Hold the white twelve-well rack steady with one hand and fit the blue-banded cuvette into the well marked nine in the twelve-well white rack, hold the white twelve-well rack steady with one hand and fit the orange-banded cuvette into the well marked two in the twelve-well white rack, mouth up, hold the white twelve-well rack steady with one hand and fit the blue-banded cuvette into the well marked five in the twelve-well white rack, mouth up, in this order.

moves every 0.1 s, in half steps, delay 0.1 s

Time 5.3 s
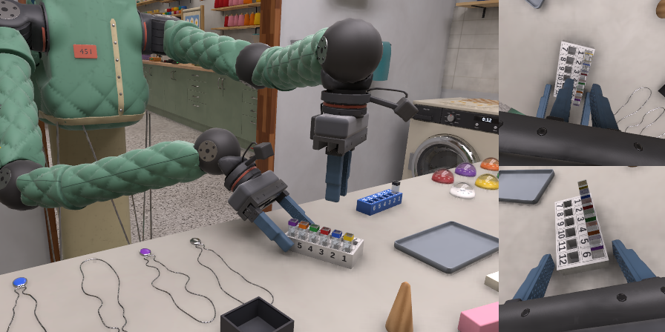C516 R523575406570558458449500414080e368575468 L534552395500600500449500414023e501506519

R498496501500500500460
R498496501500500500460
R498496501500500500460
R500496502500500500490
R500496502500500500490
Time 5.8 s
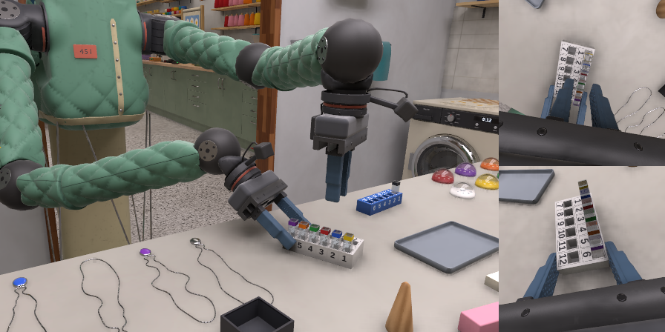C516 R523575406570558458449500414061e368575468 L534552395500600500449500414023e501506519

R498496501500500500490
L495498505
R497494505 L495502505
R496494509 L497512503
R493494511 L497524503
R494496509 L495530505
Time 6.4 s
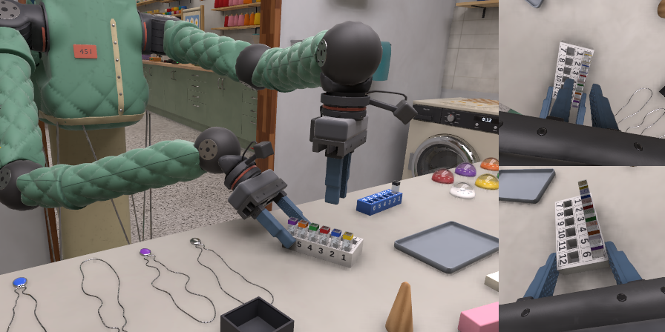C516 R523575407570558458449500414061e368575468 L534554395500600500449500414023e501506519

R495498505 L495524505
R497500503 L495512503
L495502503
hold
hold
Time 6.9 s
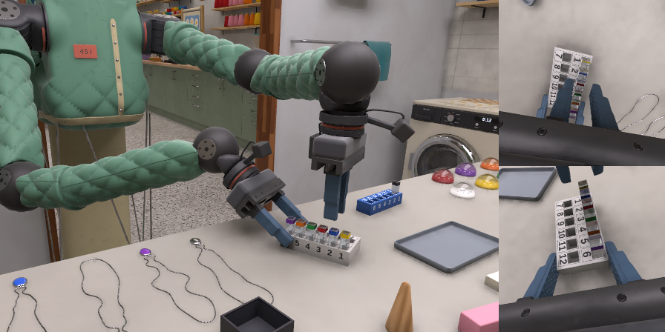C516 R523575408570558458449500414061e367576468 L534560395500600500449500414023e500509519

L497504503
L499514504500500502500
L497522503
L495526505
L495528505
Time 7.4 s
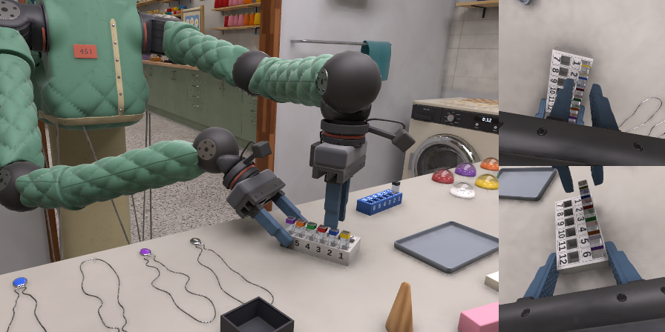C516 R523575408570558458449500414061e367576468 L534564395499600500449500414023e499510518

L497526505
L497518505
L497510505
hold
hold
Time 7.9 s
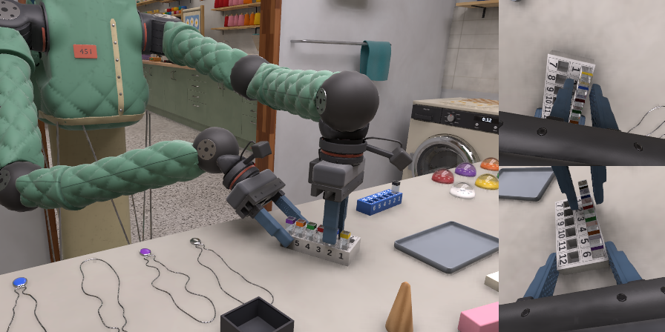C516 R523575408570558458449500414061e367576468 L534570395499600500449500414023e498513518

hold
L497496505500500500476
hold
L495496505
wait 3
L495488505
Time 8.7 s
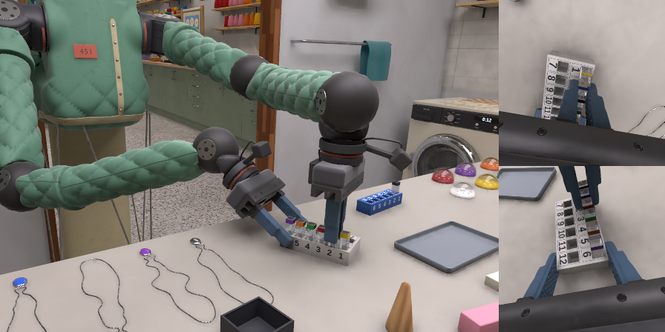C516 R522575408570558458449500414061e367576468 L534570395499600500449500414011e498513518

L495478505
L495464505
L497454505
L497446505
L494448507
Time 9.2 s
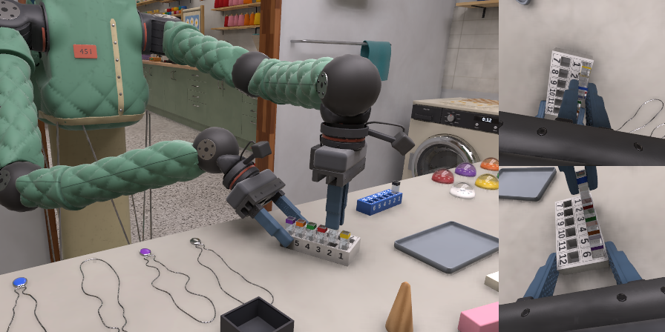C516 R522575408570558458449500414061e367576468 L535563395499600500449500414011e499511518

L495460511
L496472516
L498486524
L498494532
L497500534
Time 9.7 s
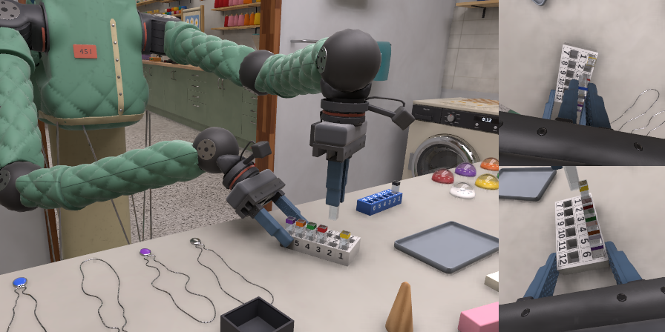C516 R522575408570558458449500414061e367576468 L534556399500600500449500414011e504510522

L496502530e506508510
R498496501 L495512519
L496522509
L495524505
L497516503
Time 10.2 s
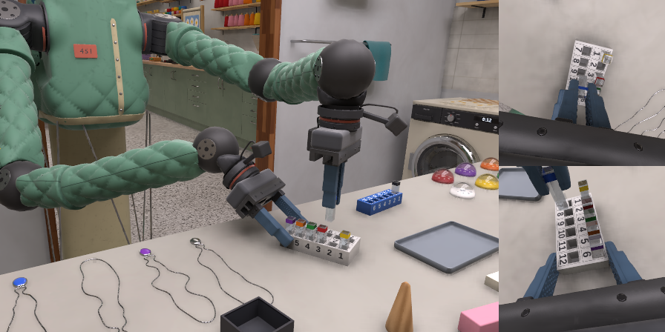C516 R523575408570558458449500414061e367576468 L534560404499600500449500414011e510515529

L498506501
hold
hold
L497502503501500502500
L497508503503500505500
L495510503
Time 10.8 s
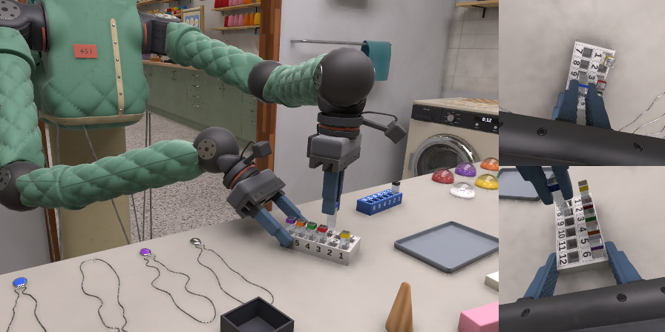C516 R523575408570558458449500414061e367576468 L534562404498600501449500414011e509516529

L496508501
L496506501
L495502503
L495500503
hold
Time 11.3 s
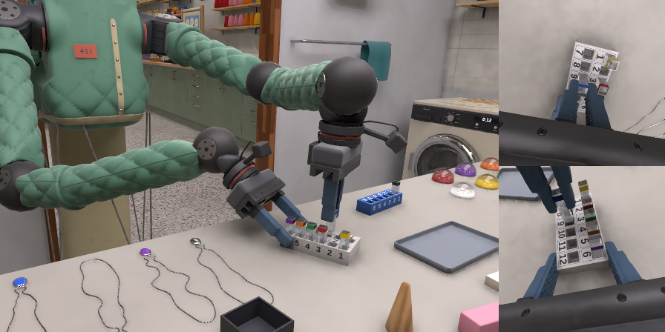C516 R523575408570558458449500414061e367576468 L534565404497600501449500414011e508517528

hold
L498496501
hold
L498500501
L496506501
L495514503
L495522503
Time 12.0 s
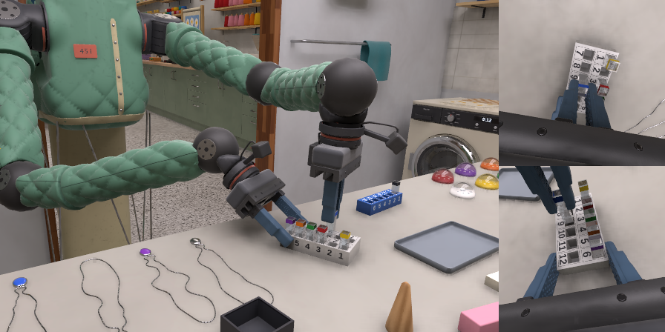C516 R523575408570558458449500414061e367576468 L534565404497600501449500414011e508517528

L497524503
hold
hold
L497514503
L497502503
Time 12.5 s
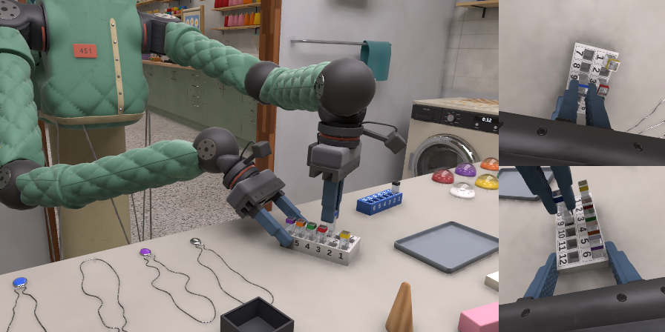C516 R522575408570558458449500414061e368576468 L534565404498600501449500414011e508517527

L497492503
L495482503
L495482505498500500500
L493486504499500498500
L493494504499500498500
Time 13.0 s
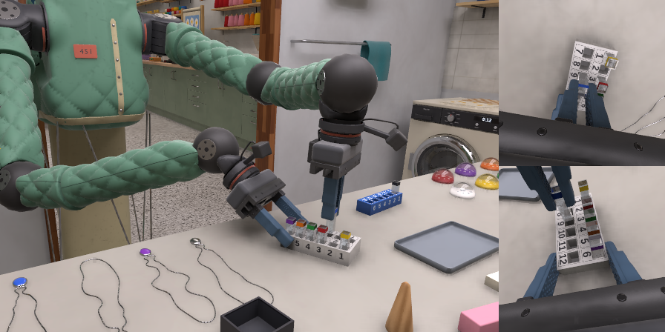C516 R523575408570558458449500414061e367576468 L534564404497600501449499414011e509517528

L491494502499500498500
hold
hold
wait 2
L497496503
L495494505
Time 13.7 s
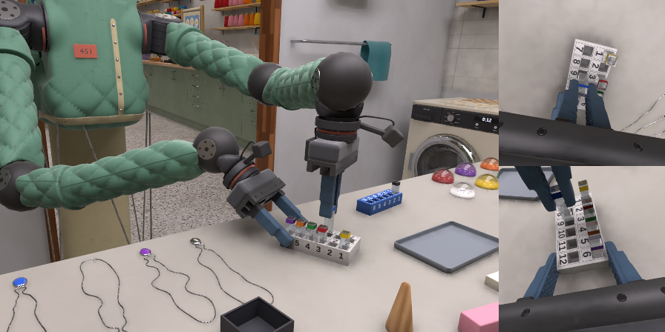C516 R523575408570558458449500414061e367576468 L533563404499600500449499414011e509518529

hold
L495494503
hold
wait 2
L498504500
L498510500
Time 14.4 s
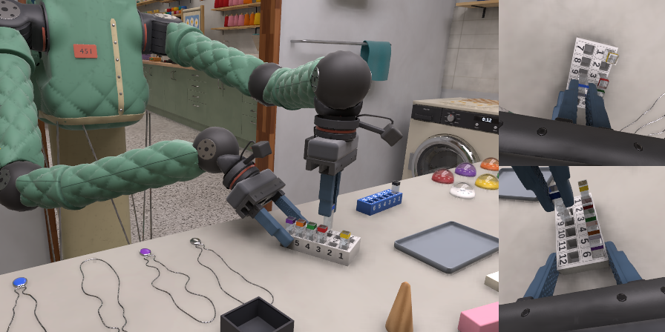C516 R523575408570558458449500414061e367576468 L533563405499600500449499414011e510518530

L496512501
L496508501
L498506501
L498506501
hold
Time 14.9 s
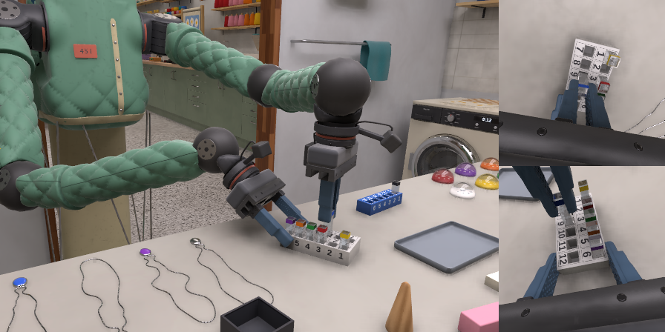C516 R523575408570558458449500414061e367576468 L533565405499600500449500414011e509519529

hold
L498500501
L498494501
L498490501
L498488501
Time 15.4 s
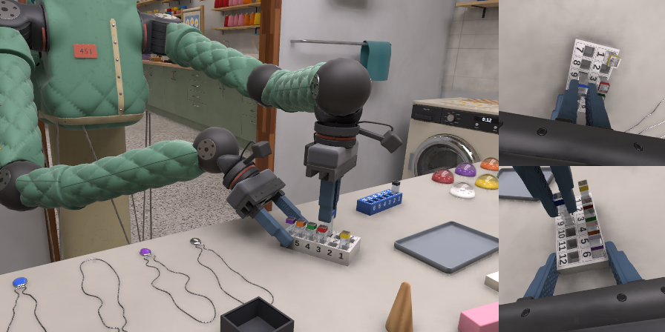C516 R523575408570558458449500414061e367576468 L533565404499600500449500414011e509519529

hold
hold
hold
hold
L496504501
L496510501
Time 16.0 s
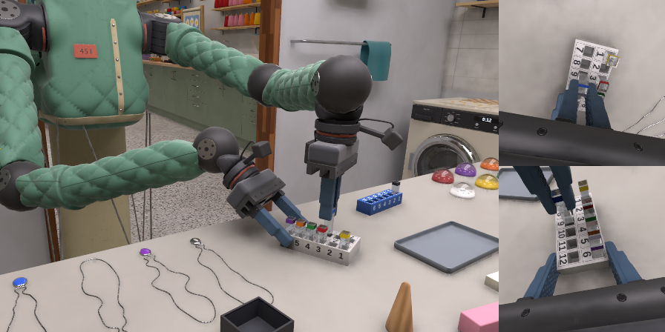C516 R523575408570558458449500414061e367576468 L533565404499600500449499414011e509519529

L498514501500500498500
L498514501
L496516501
L496518501
hold
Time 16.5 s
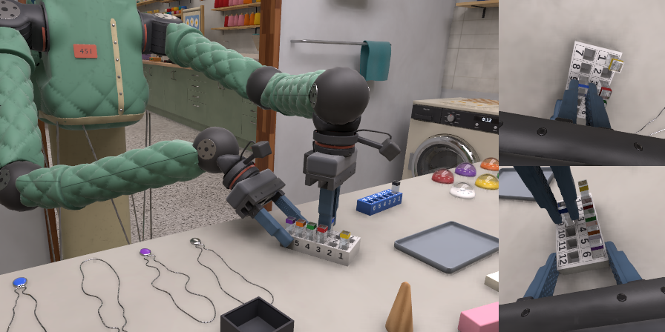C516 R522575408570558458449500414061e367576468 L533569404499600500449500414011e508520529

hold
L498502501500498500510
L498502501500498500508
L498502501500500500500
hold
L495492503
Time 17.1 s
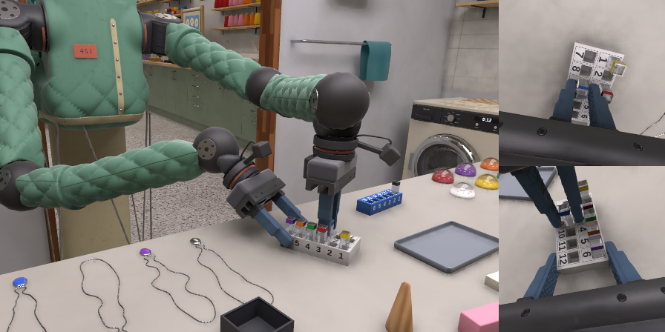C516 R523575408570558458449500414061e367576468 L534571404499600501449500414019e508521529

L495480503
L495468503
L494464500
L490466499e483474477
L474474497
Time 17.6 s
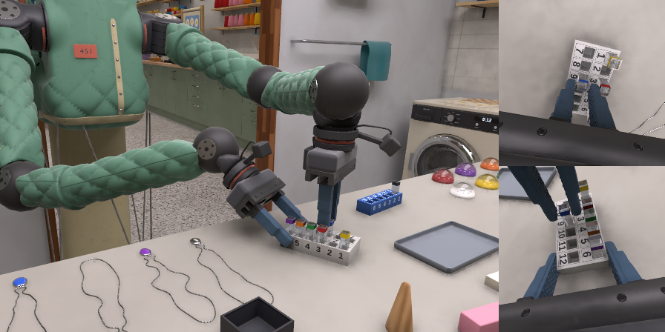C516 R523575408570558458449500414061e367576468 L533566404499600500449500414019e509520529

L460482496
L450494493
L452500494499500498500
L466508495
L484514500500500500500
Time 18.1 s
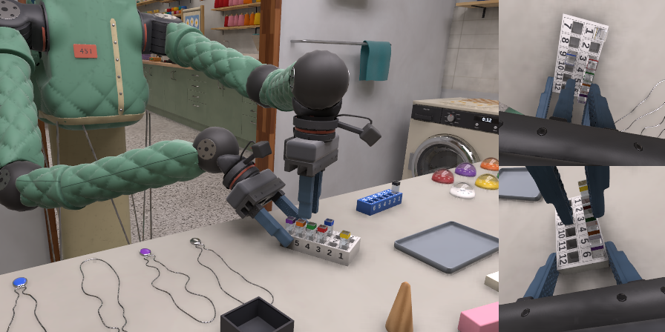C516 R523575408570558458449500414061e367576468 L524563403500600500449500414019e508520529

L494522500
L496526501
L496518501
L498510501
hold
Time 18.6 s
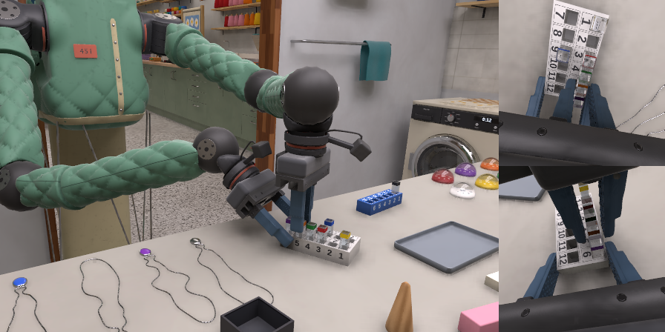C516 R523575408570558458449500414061e367576468 L522569402500600500449500414019e507523529

hold
L497496503500500500481
hold
L498496501
hold
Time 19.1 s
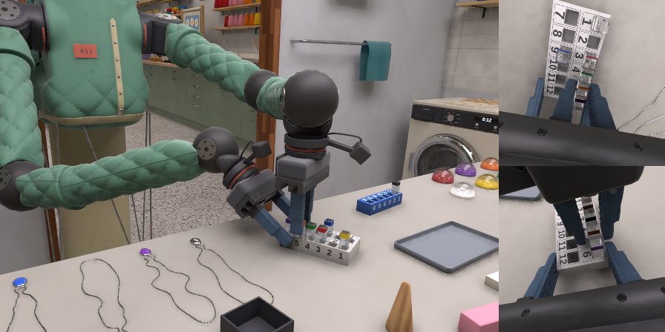C516 R522575408570558458449500414061e367576468 L522570403500600500449500414018e507523529

hold
hold
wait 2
L496488501
L496478501
L498464501
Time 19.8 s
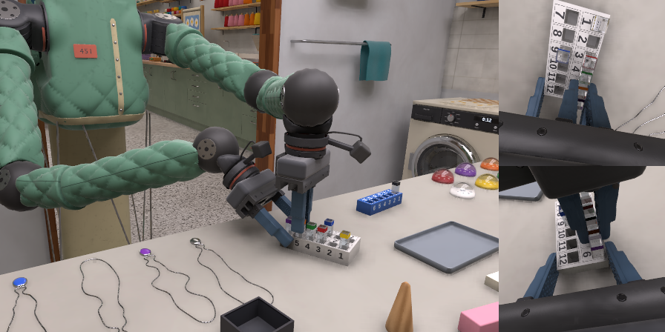C516 R522575408570558458449500414061e367576468 L522569402500600500449500414011e507523529

L498454501
L498448501
L498450501
L505460497
L515474491498500500500
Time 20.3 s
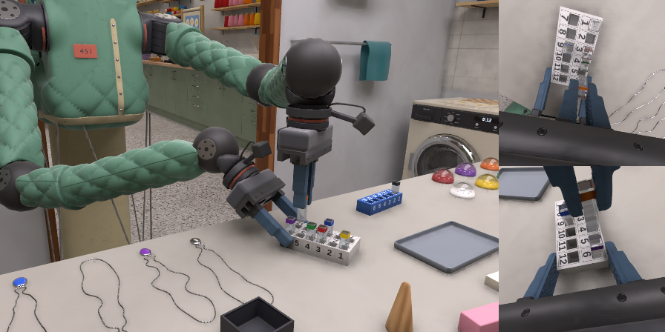C516 R522575408570558458449500414061e367576468 L522558402500600500449500414011e508518528

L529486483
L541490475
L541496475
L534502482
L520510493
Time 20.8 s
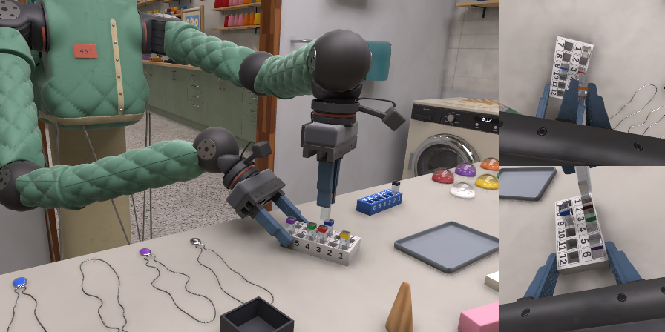C516 R523575408570558458449500414061e367576468 L532556396500600500449499414011e503511522

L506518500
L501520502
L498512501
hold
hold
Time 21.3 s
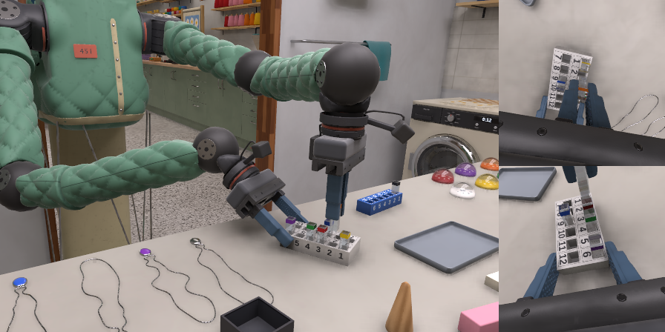C516 R523575408570558458449500414061e367576468 L534560395500600499449499414011e500510519

L497496505
hold
L497500503
L495510503501500502500
L495520505
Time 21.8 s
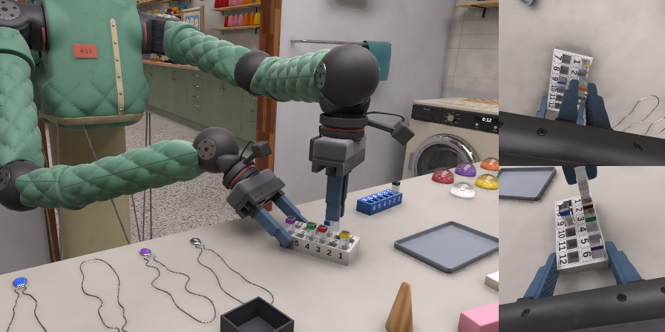C516 R522575408570558458449500414061e367576468 L534561395500600499449499414011e500510519

L495520505
L497516505
L495508505
L495508505500500500500
L497510503
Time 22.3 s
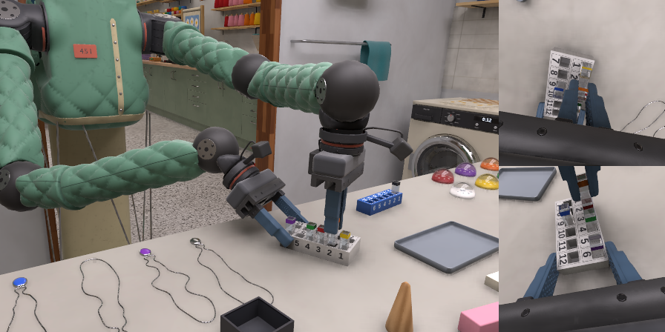C516 R522575408570558458449500414061e367576468 L534566395499600500449500414011e499512518

L495514503
L495516505
L497516505
L496510507
hold
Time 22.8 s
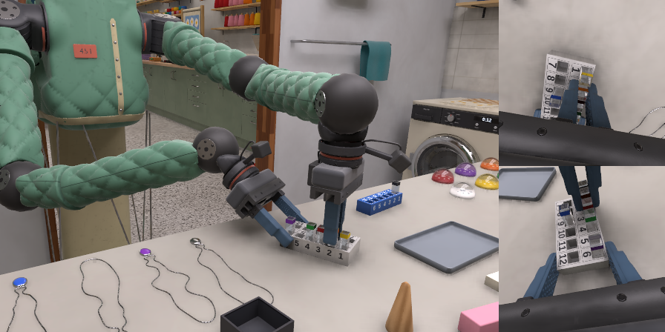C516 R522575408570558458449500414061e367576468 L534571395499600500449500414011e497514518

hold
hold
L495498505500500502510
L495498505500500502508
hold
L497496505500500500500
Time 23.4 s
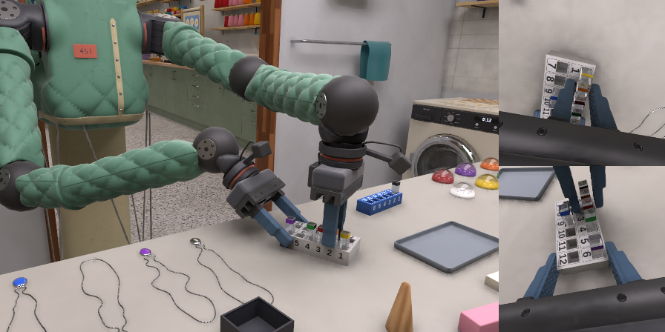C516 R522575408570558458449500414061e367576468 L534572395499600500449499414019e497514518

L497486505
L495468505
L494458507
L496460509
L496470516
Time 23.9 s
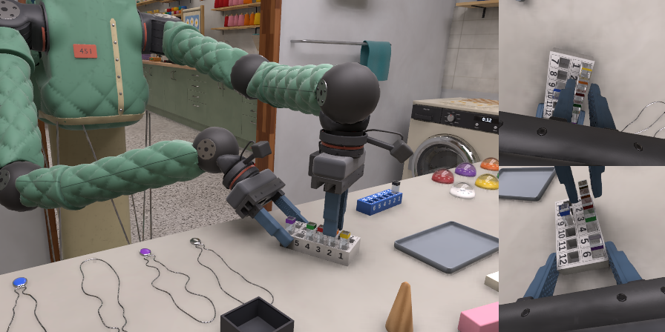C516 R522575408570558458449500414061e367576468 L534566395499600500449500414019e498512518

L497478526e505494503
L497490534
L498496539500500500500
L496504532500500498500
L497512518
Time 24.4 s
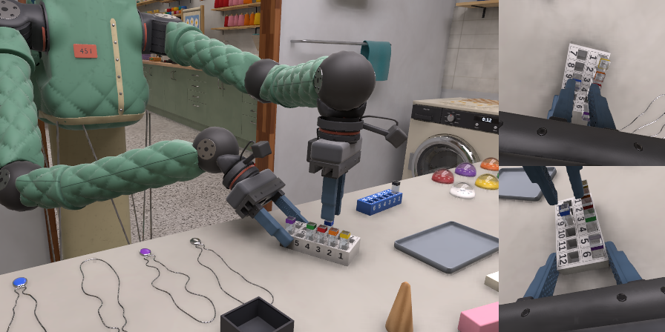C516 R522575408570558458449500414061e367576468 L534563403499600500449500414019e507516527

L494518507
L495526503
L497524503
L497514503
L496504501
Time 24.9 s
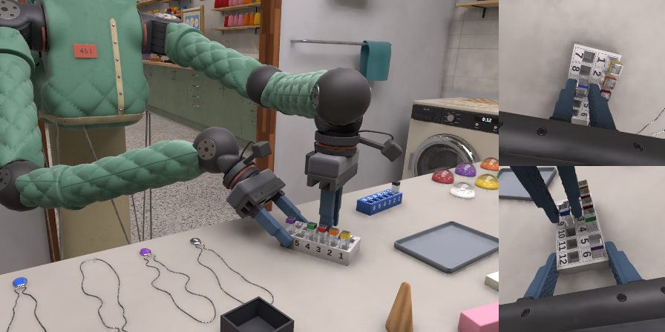C516 R523575408570558458449500414061e367576468 L534570404500600500449500414019e508520529

L496498501
hold
L498496501500500500481
hold
hold
hold
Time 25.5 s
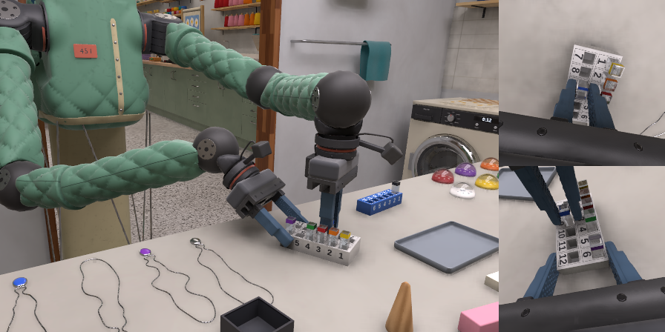C516 R523575408570558458449500414061e367576468 L534570404500600500449500414012e508520529

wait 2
L495488503
L495478503
L498464501
L498454501
L498448501
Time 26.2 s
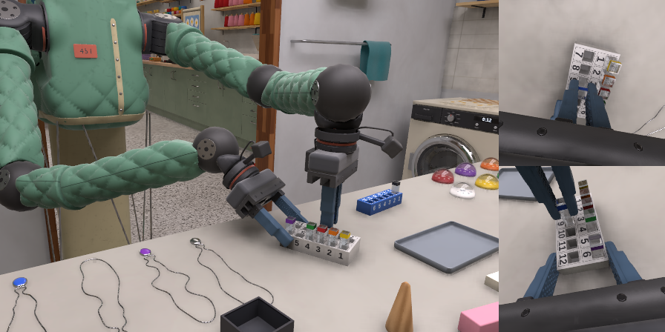C516 R522575408570558458449500414061e367576468 L534567404500600500449500414011e509519529

L495450503
L487460501
L480472499
L466482495498500500500
L454492494
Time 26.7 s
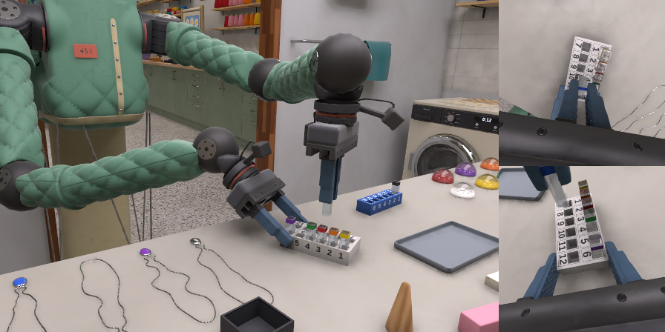C516 R523575408570558458449500414061e367576468 L532556404500600500449500414011e510515529

L453500496
L460502496e477500478
L471512499e478502480
L485518500e478504480
L493518502
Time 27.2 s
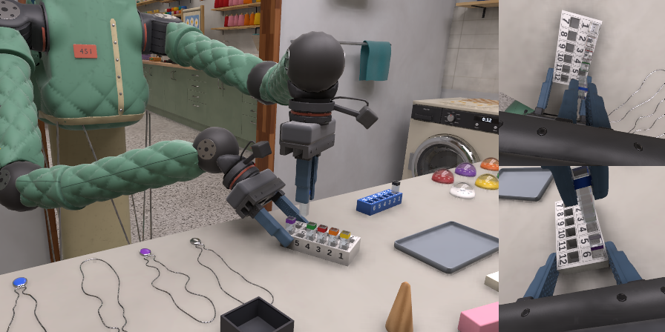C516 R523575408570558458449500414061e367576468 L523557402500600499449500414011e509517529

L498512501
L498504501
hold
hold
hold
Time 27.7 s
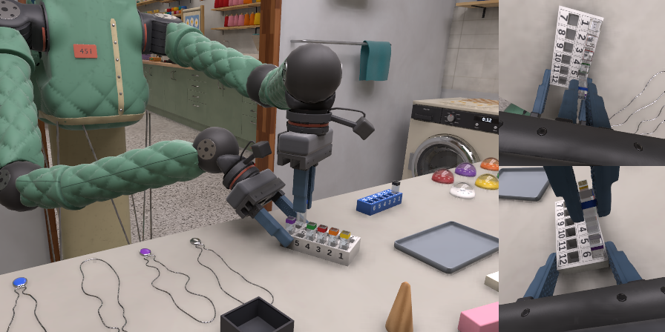C516 R522575408570558458449500414061e367576468 L522561402500600499449499414011e509519529

L498508501
L498518501
L498520501
L496512501
L495508503
L497508503
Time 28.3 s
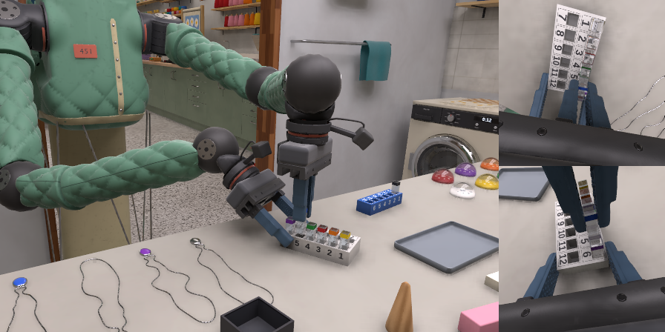C516 R523575408570558458449500414061e367576468 L522565402500600500449499414011e508521529

L498512501
L498516501
L496518501
L496516501
L496510501
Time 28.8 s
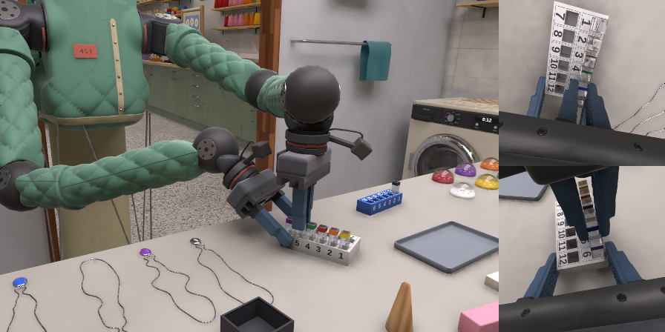C516 R523575408570558458449500414061e367576468 L522569402500600499449499414011e507523529

hold
hold
L498502501500500502510
L498502501500500502508
hold
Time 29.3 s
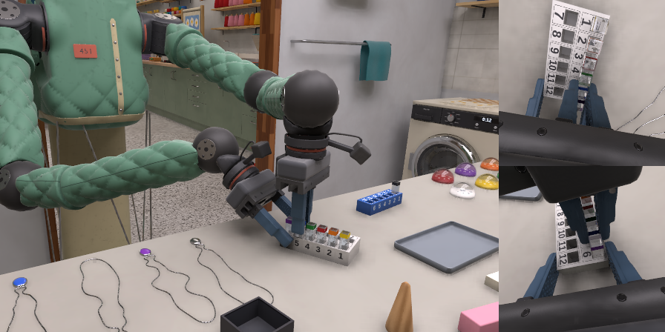C516 R522575408570558458449500414061e367576468 L522570402500600500449499414011e507523529

hold
L497486503
L497476503
L498464501
L496454501
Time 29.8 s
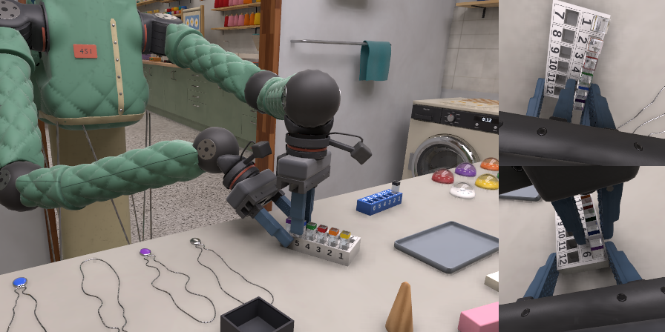C516 R523575408570558458449500414061e367576468 L522569402499600499449499414019e507523529

R498496500 L497442503498500500500
R500494498 L498436508496500501500
R501494494 L500432516489500501511
R502494492 L502432523483500504500
R501496494 L505434530478500505526
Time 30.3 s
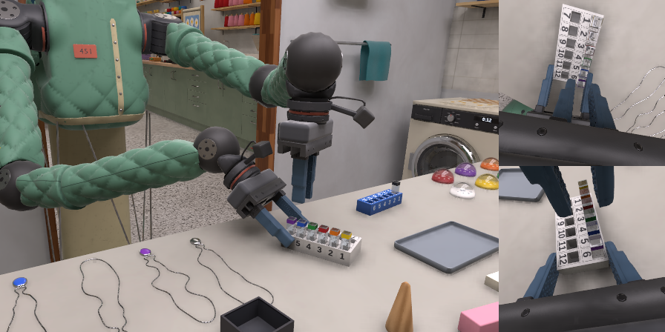C516 R523575407570558459449500414061e368575468 L522555404499600495449495414019e512519532

R500496498 L504440534474500506500e540512547
R500498498500500498524 L504450534474500506514
L504454532476500504500
L500466523481500503500
L499476518484500504500
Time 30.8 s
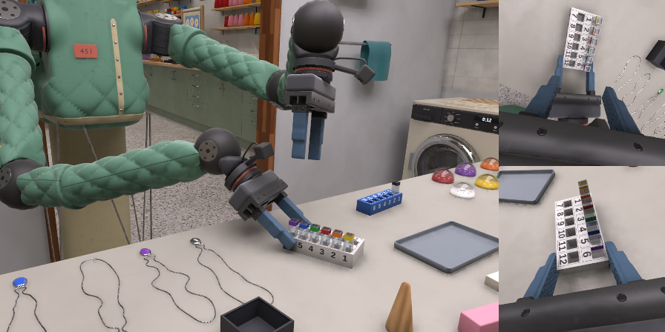C516 R524575406571558459449501414067e368575468 L524540412495596473450474417059e524524548

R491492504 L497484512
R482484508 L499490506496500501500
R469470515
R456456526
R444444533
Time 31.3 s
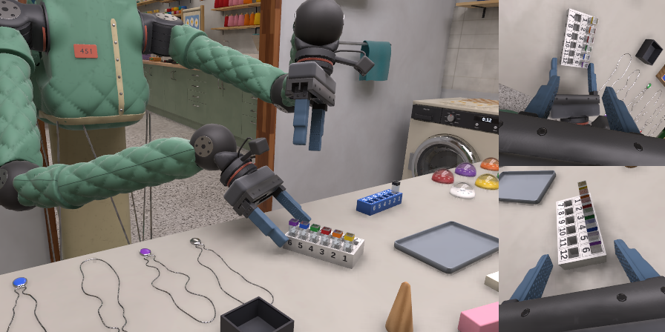C516 R521573408571558459449501414085e365576467 L524537415493594466450467420059e527526554

R440442534e470510496
R443446531e472508495 L498496501
R456456528e481504495
R470470519e489500495
R486486507e500498498
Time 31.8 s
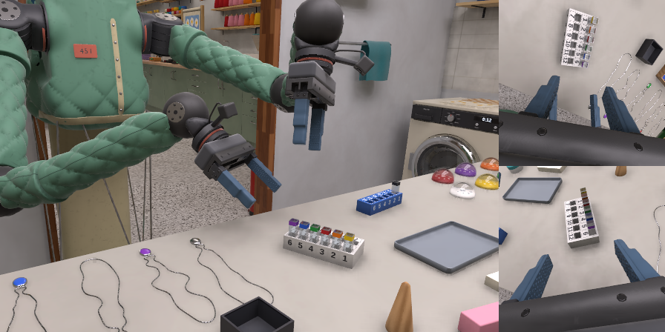C516 R507559416571557459449501414085e356579466 L524537415493594466450467420059e527526554

hold
hold
hold
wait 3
R498496501
hold
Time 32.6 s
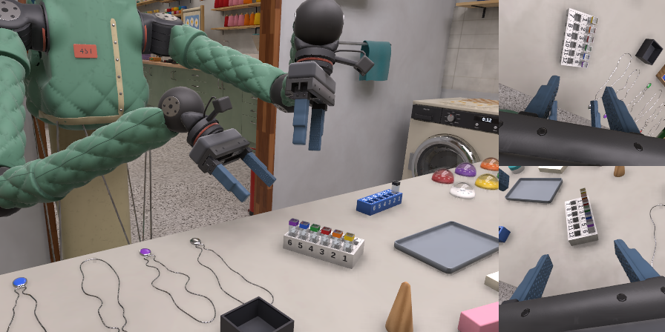C516 R505558417571558459449501414085e355579465 L524537415493594466450467420059e526526554

hold
hold
hold
hold
hold
